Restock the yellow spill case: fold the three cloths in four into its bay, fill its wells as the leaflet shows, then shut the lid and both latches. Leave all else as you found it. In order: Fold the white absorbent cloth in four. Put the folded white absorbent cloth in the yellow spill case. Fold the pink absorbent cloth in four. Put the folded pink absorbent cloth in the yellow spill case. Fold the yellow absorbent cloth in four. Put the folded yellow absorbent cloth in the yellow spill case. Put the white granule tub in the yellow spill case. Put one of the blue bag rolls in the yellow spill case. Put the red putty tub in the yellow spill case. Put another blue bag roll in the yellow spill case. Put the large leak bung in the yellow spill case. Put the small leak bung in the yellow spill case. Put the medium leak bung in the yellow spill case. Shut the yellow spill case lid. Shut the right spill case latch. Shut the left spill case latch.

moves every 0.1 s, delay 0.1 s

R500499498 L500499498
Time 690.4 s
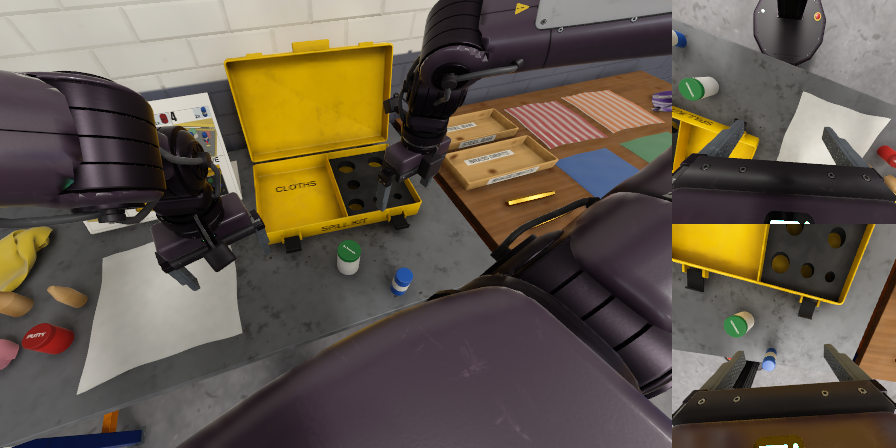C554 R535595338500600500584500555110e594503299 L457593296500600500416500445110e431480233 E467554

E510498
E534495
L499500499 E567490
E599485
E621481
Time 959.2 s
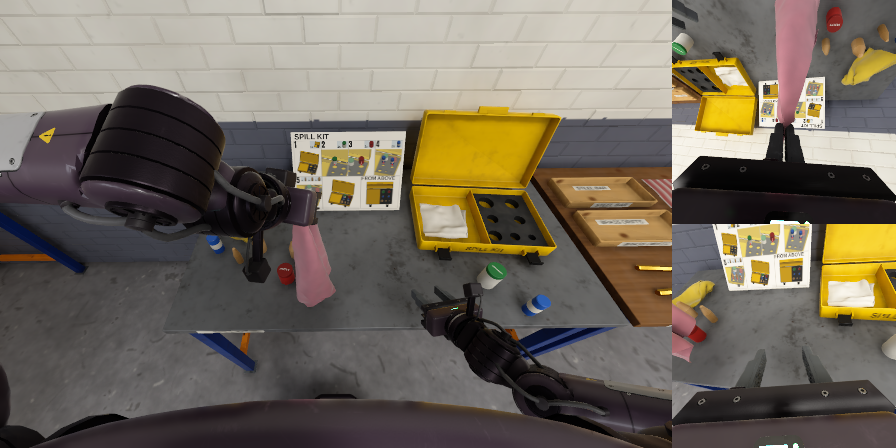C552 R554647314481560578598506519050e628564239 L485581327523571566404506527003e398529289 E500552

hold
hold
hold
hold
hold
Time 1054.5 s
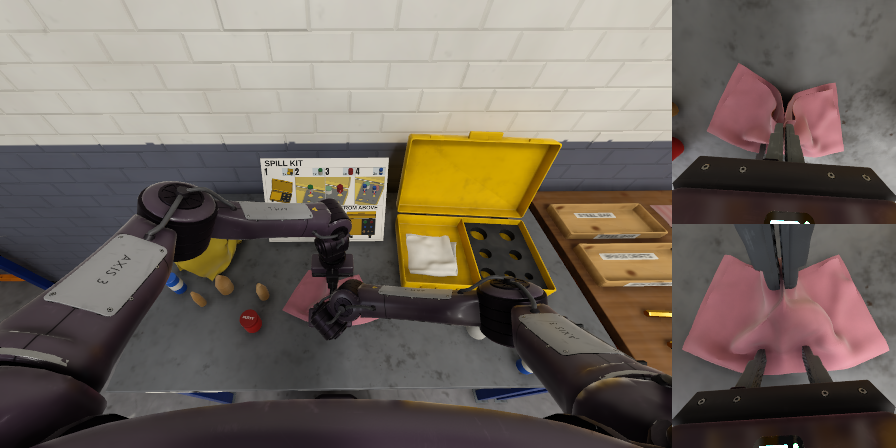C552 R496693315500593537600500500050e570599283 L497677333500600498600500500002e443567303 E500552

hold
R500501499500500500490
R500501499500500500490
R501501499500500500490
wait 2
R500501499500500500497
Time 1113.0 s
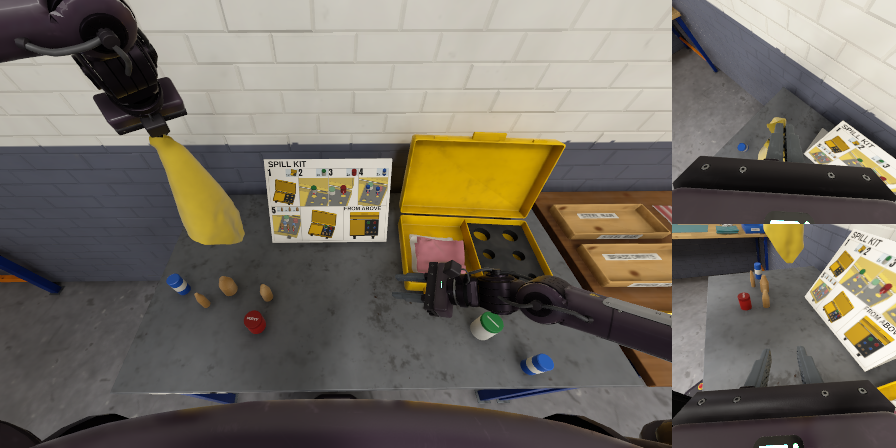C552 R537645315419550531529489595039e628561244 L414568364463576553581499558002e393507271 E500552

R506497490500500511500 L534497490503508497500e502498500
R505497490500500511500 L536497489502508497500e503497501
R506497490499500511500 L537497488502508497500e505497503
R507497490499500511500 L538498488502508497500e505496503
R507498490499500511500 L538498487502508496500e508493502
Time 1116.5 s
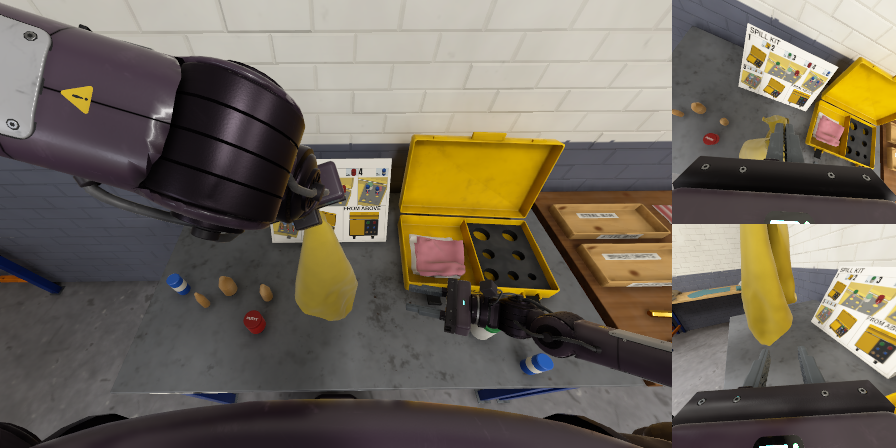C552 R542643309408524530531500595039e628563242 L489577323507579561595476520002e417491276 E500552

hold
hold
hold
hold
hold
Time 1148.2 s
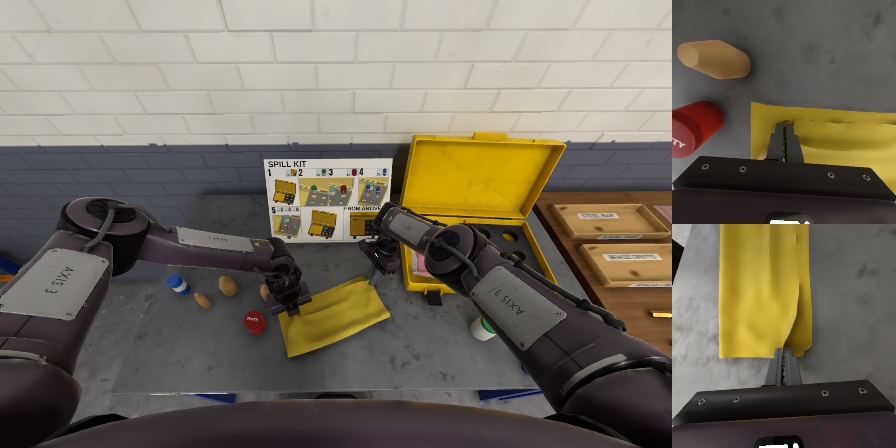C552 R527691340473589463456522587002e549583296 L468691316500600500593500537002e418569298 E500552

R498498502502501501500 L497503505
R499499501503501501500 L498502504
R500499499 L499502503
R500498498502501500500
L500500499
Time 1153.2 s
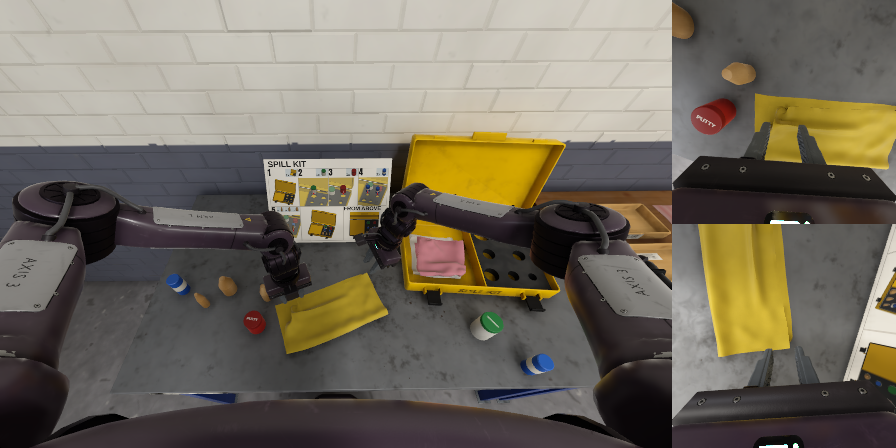C552 R525674345475597496465495593030e583570297 L469674320499600500593501537038e413561298 E500552

R500499499
hold
hold
L500499499
hold
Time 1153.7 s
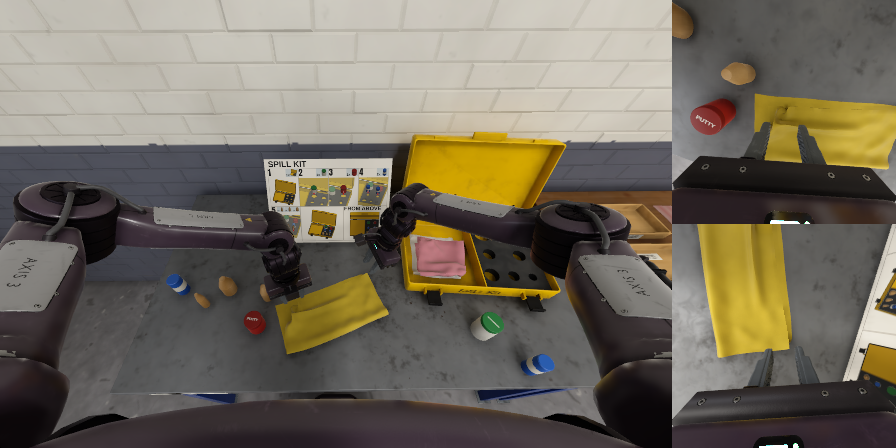C552 R525674345475597496465495593030e583570297 L469674320499600500593501537038e413561298 E500552

R499500500
L501499499
hold
R500499499 L500499499
hold
R500499498500501500503
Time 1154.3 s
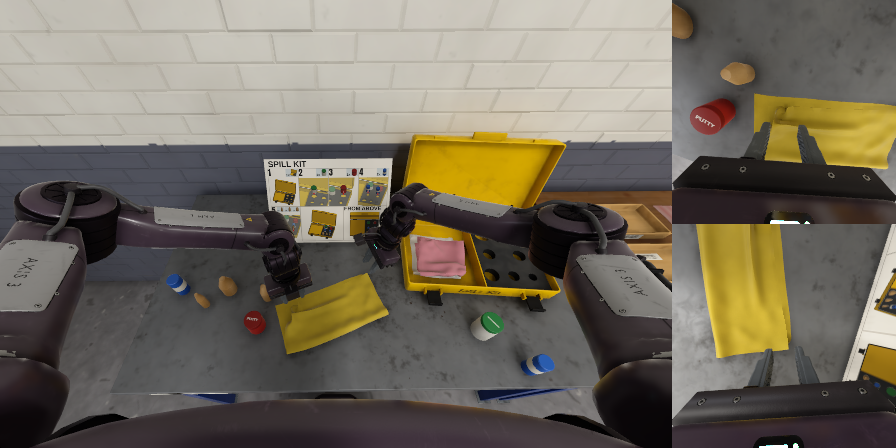C552 R525674346475597496465495593030e583570297 L469674320499600500593501537038e413561298 E500552

R500499494499506500500
R500500489498512500505 L500500499500500500503
R500500485498515500500 L501500499
R500499485498516501507 L502500499500500500504
R499499485498516501500 L502500500
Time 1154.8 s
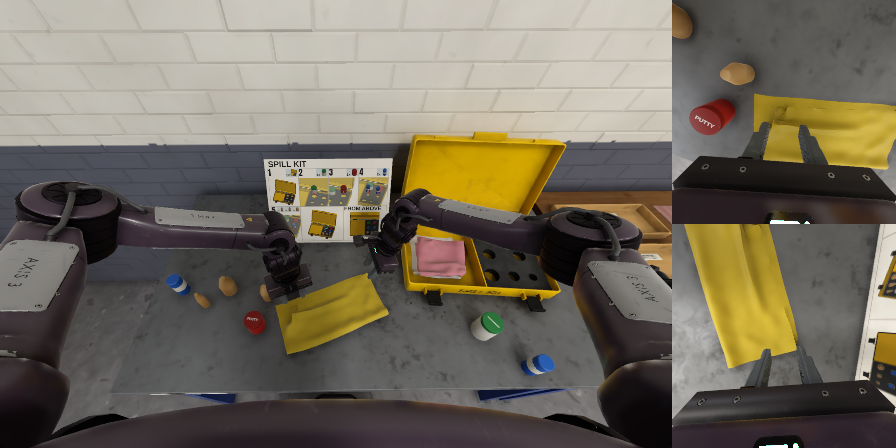C552 R524674341474596498486498599037e589572294 L470674320500600500593501537042e414561298 E500552

R499500485498516500500
R499501486498516500500 L501500501
R498501485498515501504 L502501501501500500503
R497500485498515501500 L503501500
R499501486497516500503 L503501500500500500500
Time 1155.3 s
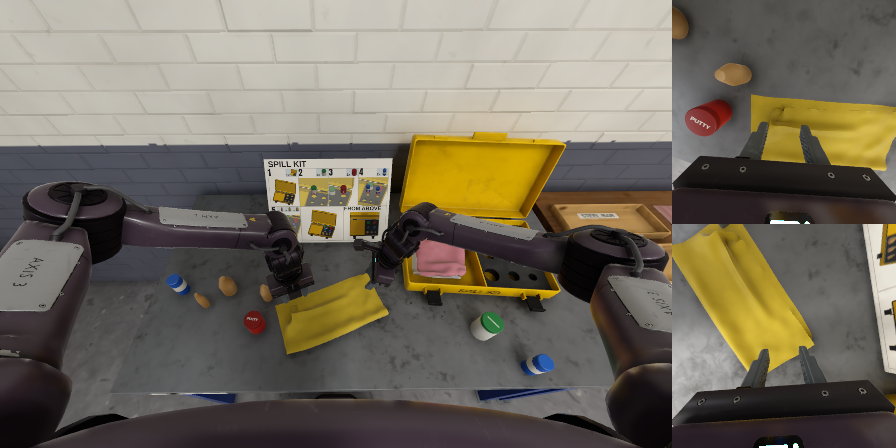C552 R524675333473596503516502599041e595575288 L471675321499600500593500537045e415562298 E500552

R498501486497516500500e505503495 L503502501
R498501486498516501500 L504502501e508500503
R497501486498516501500 L504502502
R498501485498515500504 L504501502500500500504
R497501485498515500500 L504502501
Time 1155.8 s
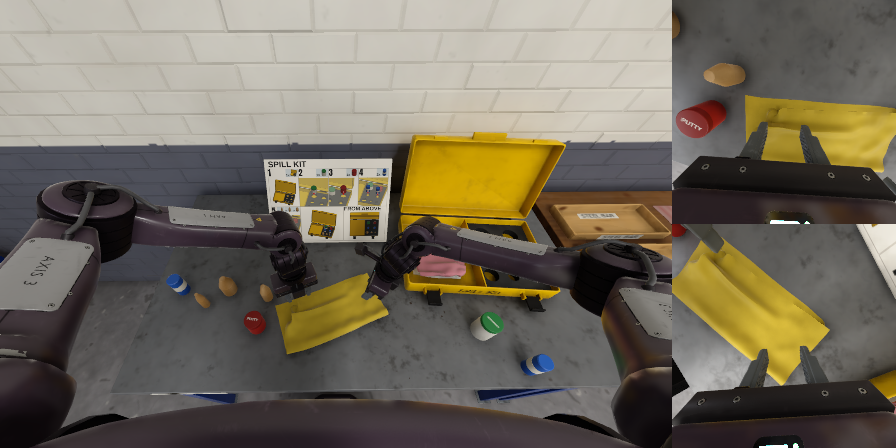C552 R523676326474596506545506589048e598578284 L473676323499600500593501537045e418563300 E500552

R497501486498516501500 L504502501500500500505
R497501487498516501500 L504503501
R496502486498515500500 L505503502
R493503485500514500500 L507503502
R490504485503513500503 L509504503
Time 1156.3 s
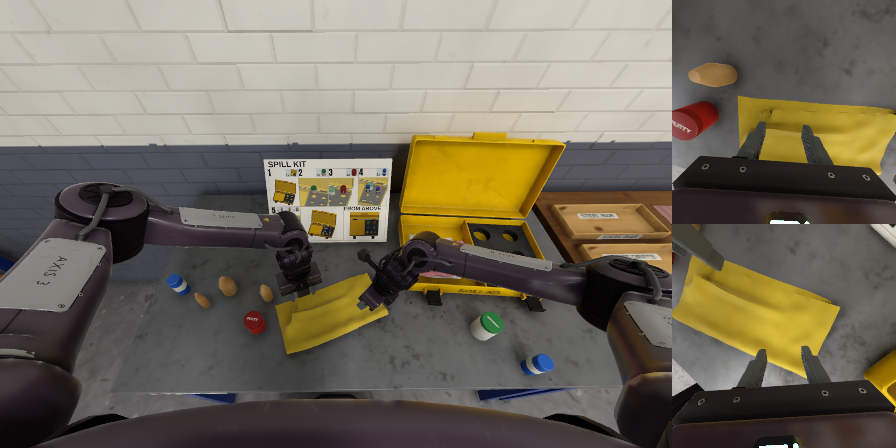C552 R520677319475596511569509572048e600582280 L476678324499600500593501537050e421564300 E500552

R485505484505512500500 L513505505
R480507483506512501500 L517506506
R477509484506511501500 L519508506
R476510485505511500500e484516500 L519509506
R476510486505512500500e482516501 L518510506
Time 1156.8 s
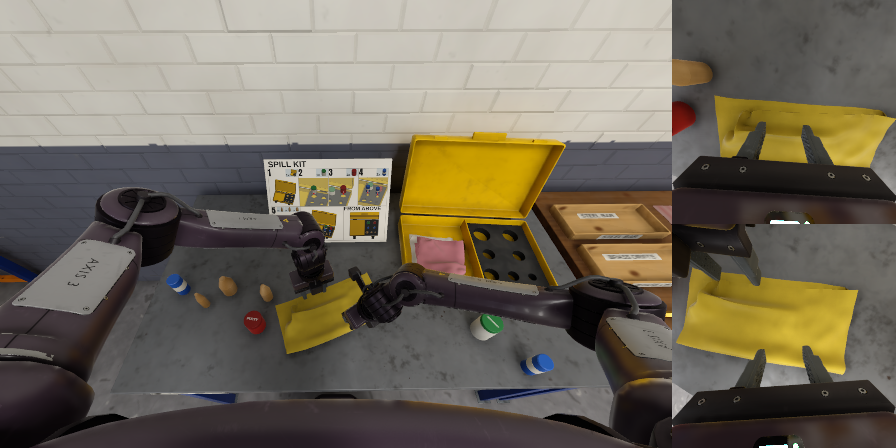C552 R509682311479594526584504555051e596590277 L485683328499600500593501537050e432569302 E500552

R478511487505512500500e483516499 L516510506
R484510490506512500500 L512509504
R490509494506511500500 L509509502
R495510496503507501500 L505510500
R497511499 L501510500
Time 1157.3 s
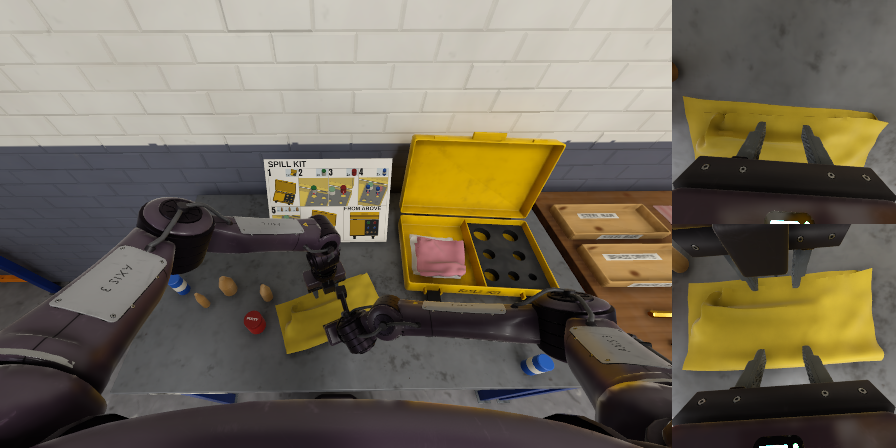C552 R502688306485591538593500537051e589597276 L492688331499600500593501537050e441573301 E500552

R500512500501500500500 L500511499
R500511499 L499511499
R499509499500500500500 L499509499
R499506499500500500497 L500506499
R500503499500500500496 L499503499
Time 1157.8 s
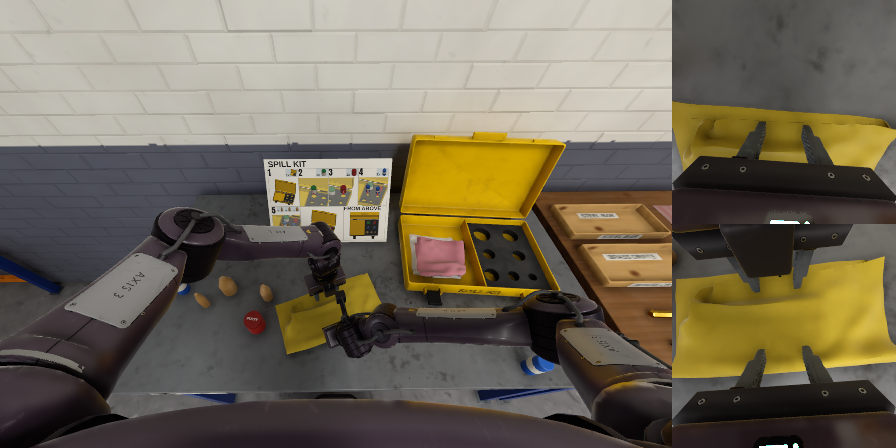C552 R502693307485591538593500536051e587598276 L492694331499600500593501537050e444577300 E500552

R501502498500500500509
hold
hold
R500502499499500499490 L499501499500500500490
L499501499500500500490
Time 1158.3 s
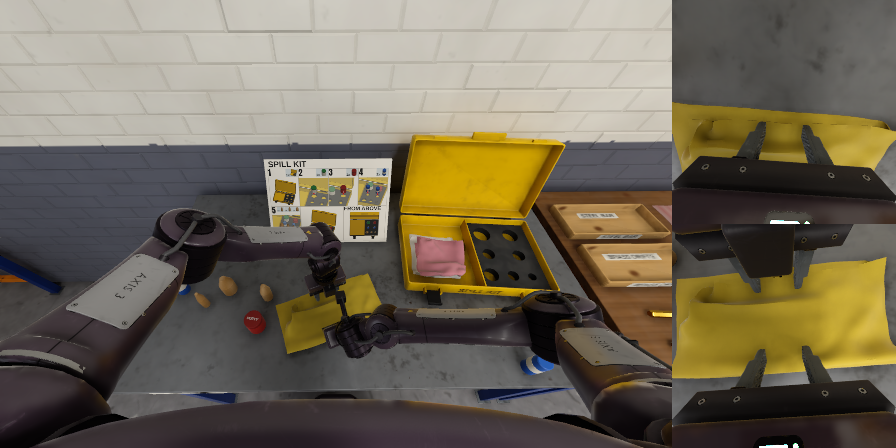C552 R502693307485591538593500536050e587598276 L492694331500600500593500537050e443577300 E500552

R501502499500500500500 L499501499500500500490
L499501498500500500490
hold
hold
hold
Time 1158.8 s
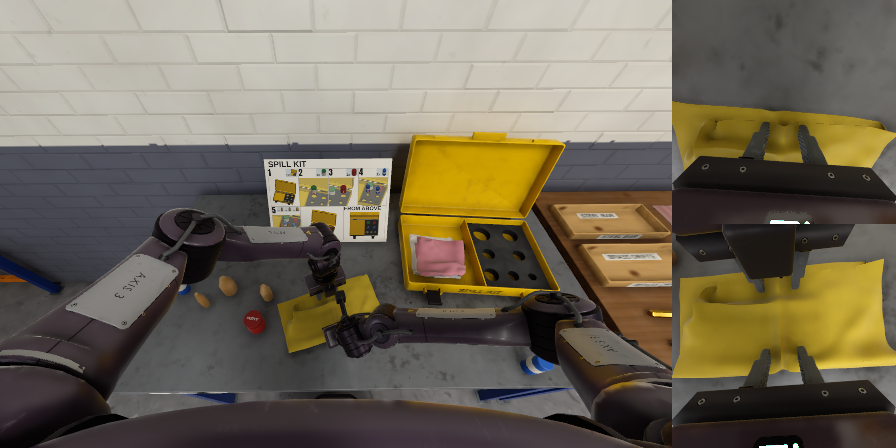C552 R502693307485591538593500536037e587598276 L492694331500600500593500537036e443577300 E500552

hold
R501502499500500499490 L498501499500500500490
hold
L499501499500500501497
hold
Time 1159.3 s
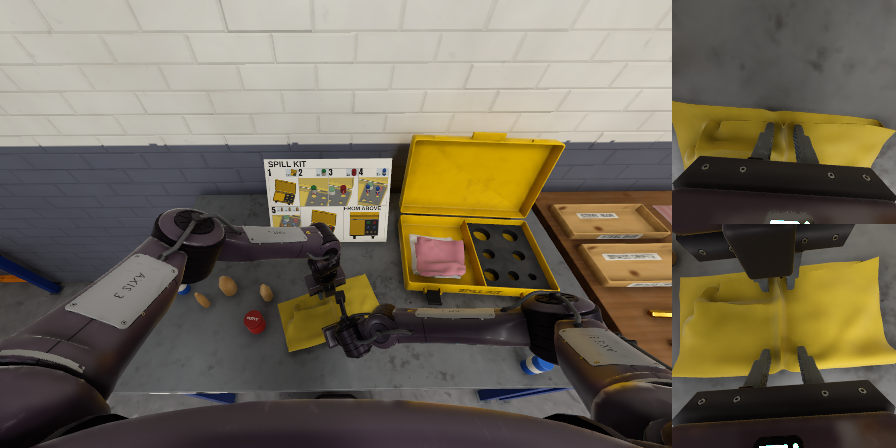C552 R502693307485591539593500536029e587598277 L492694331500600500593500536024e444577300 E500552

R501502499500500500497
hold
hold
R501502498499500499490 L498501499500499500490
R501502498499500499490
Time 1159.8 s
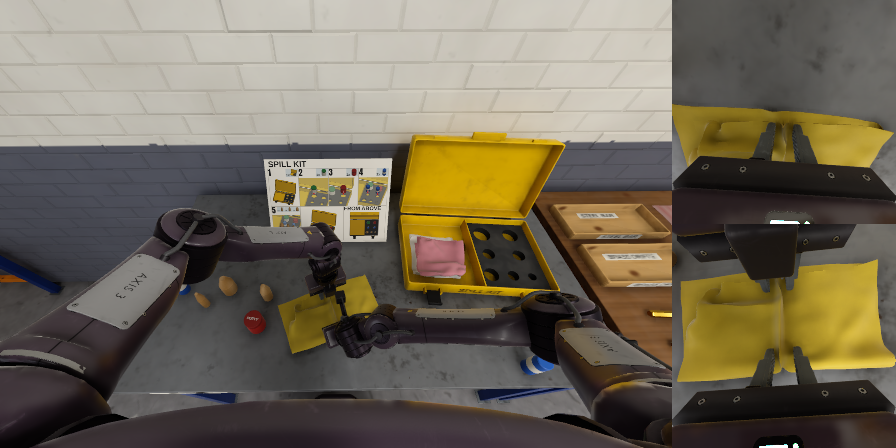C552 R501693307485591538593500536017e586598276 L492694331499600501593500537014e444577300 E500552

R501502498500500500497
L498501498500500500500
hold
hold
hold
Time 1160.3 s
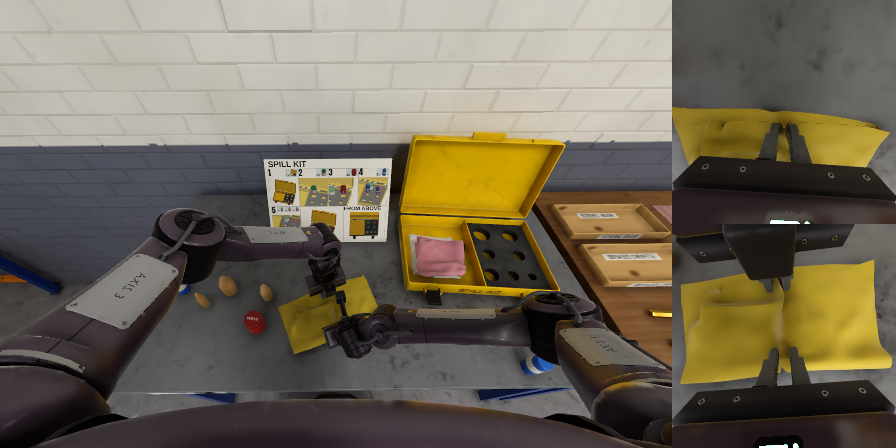C552 R501693307485591539593500536014e587598276 L492694331500600501593500537014e443577300 E500552

hold
R501502498499499499493 L498501499500500500493
R501502498499499499493 L498501499500500500493
L498501499499500500493
hold
hold
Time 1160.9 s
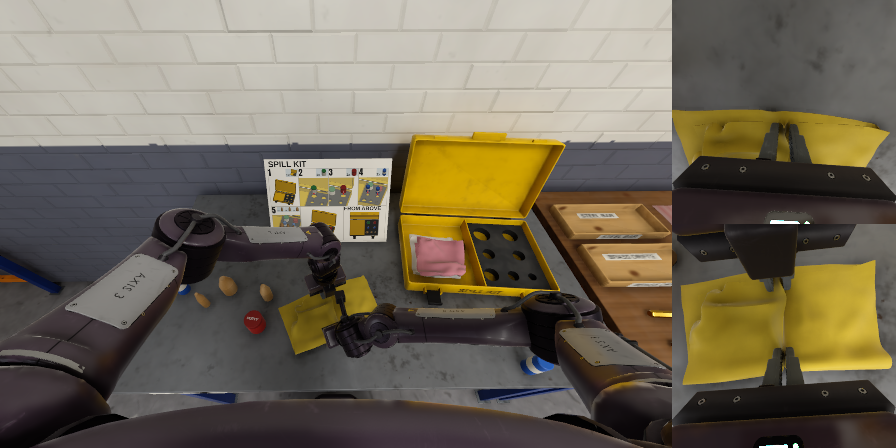C552 R501693307485591538593500537005e587598276 L492694331500600500593500537006e443577300 E500552

L499501498500500501495
hold
L499501498500500500500
hold
hold
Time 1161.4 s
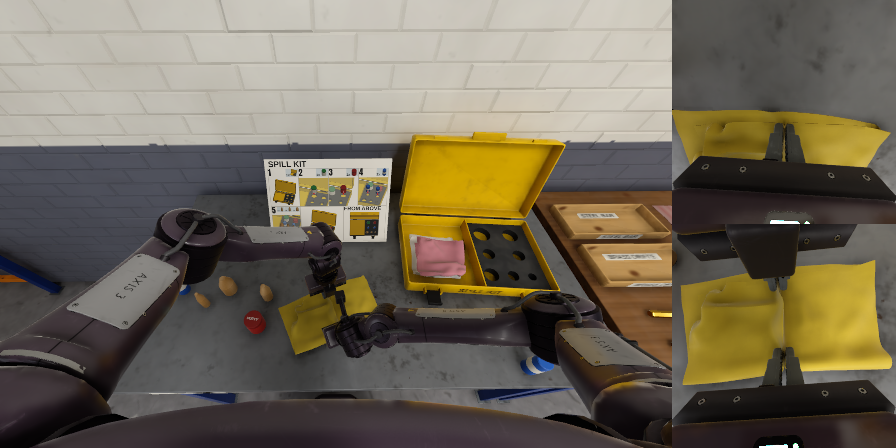C552 R501693307485591538593500537005e587598276 L492694331500600500593500537002e444577300 E500552

hold
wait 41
L499499499499500500510
L499496499498500499518
L499495499498500499500
L499496499498500499524
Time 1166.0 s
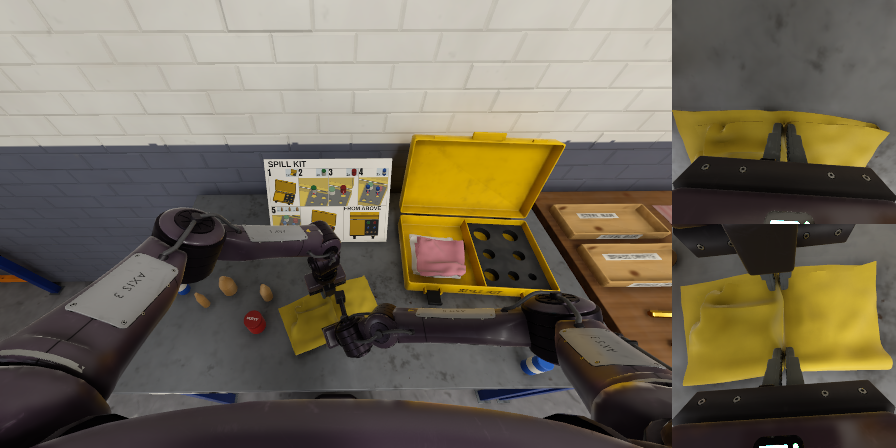C552 R501693307485591538593500537005e587598276 L492693331500600498593500537020e443576300 E500552

L499497500
L497497501499500500510
L497497502
L497498502500500500511
L497498502
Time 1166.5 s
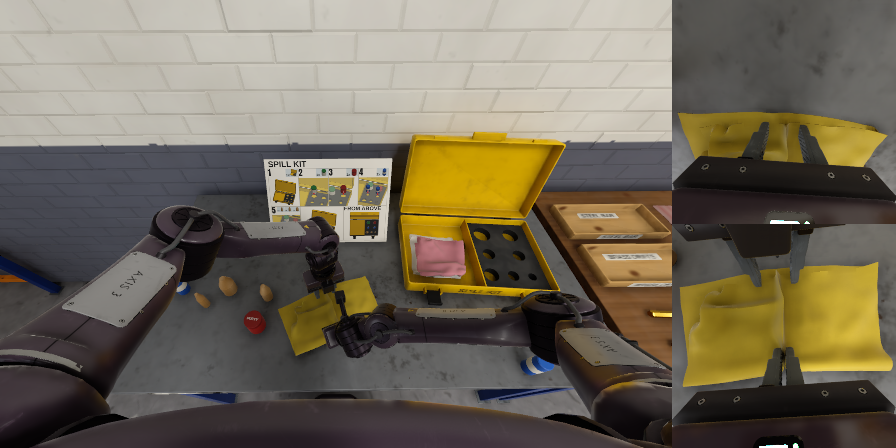C552 R501693307485591538593500537005e587598276 L491692332501600496593501537052e443576300 E500552

L497499501
hold
hold
L500500498
L500502499
L500504499
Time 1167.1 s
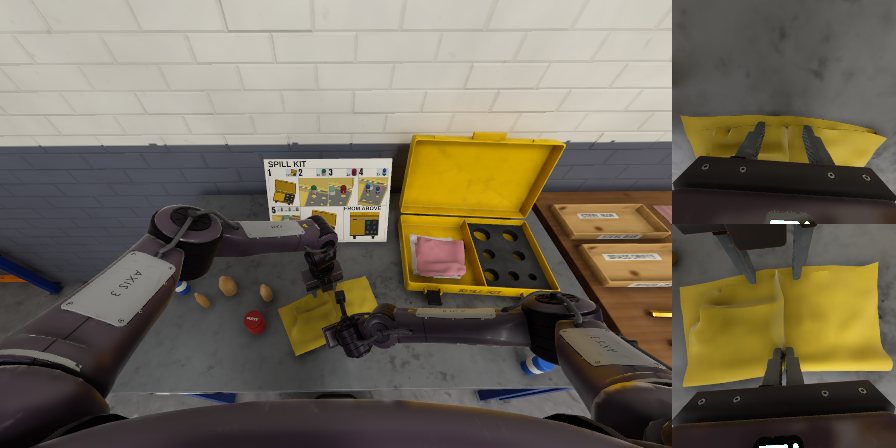C552 R502693307485591538593500537005e587598276 L490692333501600496593501537052e443576300 E500552

L499505499
L499504499
L500503499
hold
hold
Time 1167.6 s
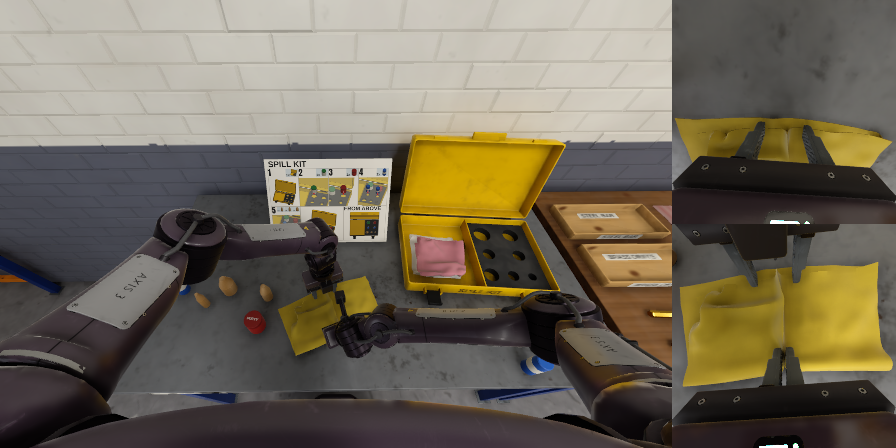C552 R502693307485591538593500537005e587598276 L490694333501600496593500537052e444577300 E500552

R501502499500500500500 L499501499500500500495
hold
hold
hold
hold
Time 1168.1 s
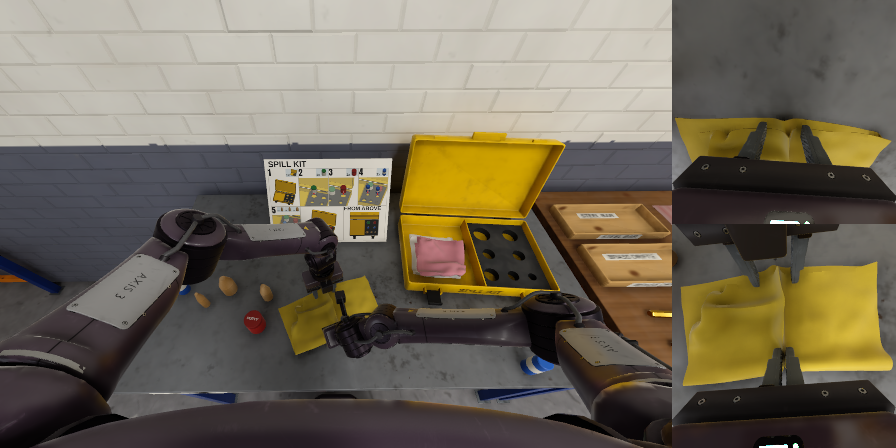C552 R501693307485591538593500536005e587598276 L490694333501600496593500537047e444577300 E500552

hold
L499501498500500500496
hold
hold
L499501499500499500496
hold
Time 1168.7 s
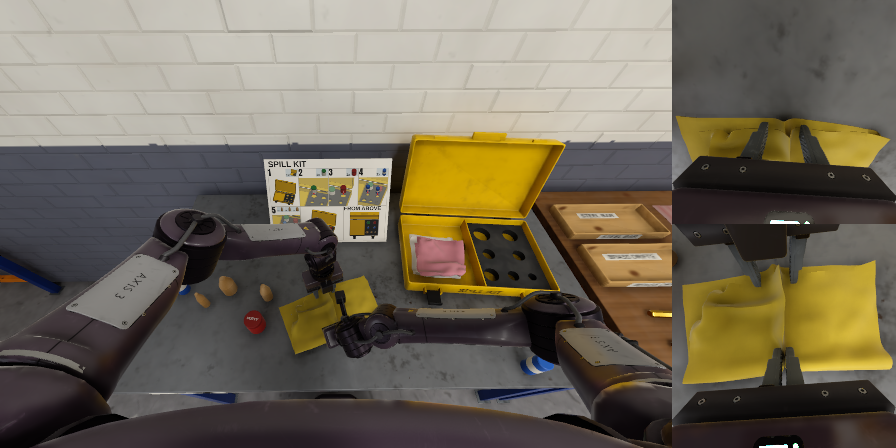C552 R501693307485591538593500536005e587598276 L490694333501600496593500537039e444577300 E500552

hold
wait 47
L499502498500500501495
hold
L498501498500500500500
hold
